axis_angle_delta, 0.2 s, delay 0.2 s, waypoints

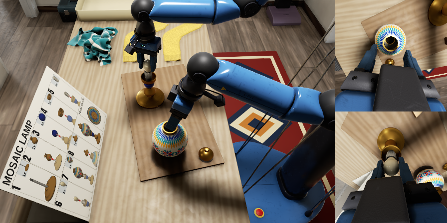R 593 -190 191, 0 0 -100, -92 38 0, 37. L 507 69 212, 27 -11 -96, -37 -93 0, 66. Base. Camera 545 563 848, -2 -63 -78, -100 4 0

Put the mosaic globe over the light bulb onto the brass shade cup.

right position: 0.0 0.0 0.5; rotation: -0.38 -0.90 0.22 0.2; gripper: 5.0
left position: 0.1 -0.1 -0.5
base: 0.0 0.0 0.0
